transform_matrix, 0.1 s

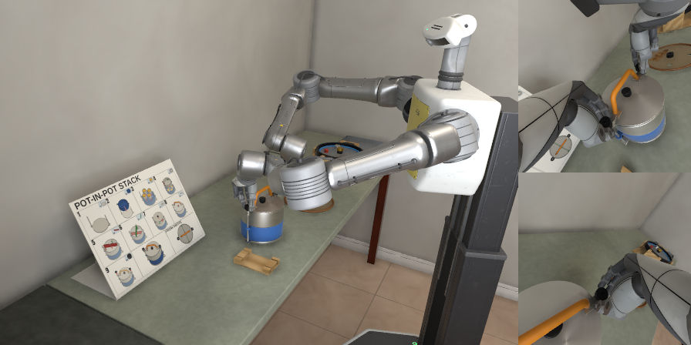R 538 -171 148, 14 2 -99, 12 -99 0, 20, tips 15 32 134, 26 69 135, 6 66 134, -11 43 66. L 616 -12 149, -11 -7 -99, -50 87 0, 20, tips 15 -32 134, 26 -65 135, 7 -69 136, -11 -43 67. Base. Camera 439 1290 822, 10 -92 -39, -99 -13 4
right matrix: 0.983 0.119 0.136 0.538 0.118 -0.993 0.017 -0.171 0.137 -0.001 -0.991 0.148; gripper: 0.020; thumb: 0.015 0.032 0.134; index: 0.026 0.069 0.135; middle: 0.006 0.066 0.134; ring: -0.011 0.043 0.066
left matrix: -0.857 -0.502 -0.115 0.616 -0.497 0.865 -0.070 -0.012 0.134 -0.003 -0.991 0.149; gripper: 0.020; thumb: 0.015 -0.032 0.134; index: 0.026 -0.065 0.135; middle: 0.007 -0.069 0.136; ring: -0.011 -0.043 0.067
base: 0.000 0.000 0.000

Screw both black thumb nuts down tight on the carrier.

right matrix: 0.968 0.214 0.133 0.539 0.212 -0.977 0.030 -0.171 0.136 -0.001 -0.991 0.148; gripper: 0.021; thumb: 0.016 0.032 0.133; index: 0.026 0.070 0.135; middle: 0.007 0.066 0.134; ring: -0.011 0.044 0.066
left matrix: -0.816 -0.568 -0.110 0.617 -0.562 0.823 -0.079 -0.011 0.135 -0.002 -0.991 0.148; thumb: 0.016 -0.032 0.134; index: 0.026 -0.066 0.135; middle: 0.007 -0.070 0.136; ring: -0.011 -0.043 0.068
